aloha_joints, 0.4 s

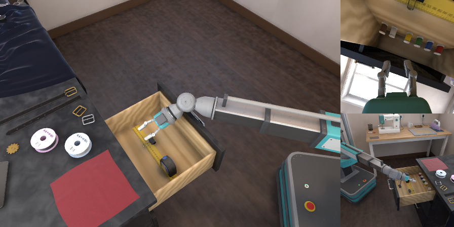R joints 6 148 148 55 -47 90, 966 20 123, 74 52 -42, -67 63 -39, 30. Torso joints 273. Camera 773 474 905, 12 -58 -81, -99 -17 -2
[0.106, 0.148, 0.148, 0.956, -0.821, 1.572, 0.43, 0.273]

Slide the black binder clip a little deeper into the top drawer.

[0.106, 0.159, 0.159, 0.688, -0.982, 1.883, 0.43, 0.273]
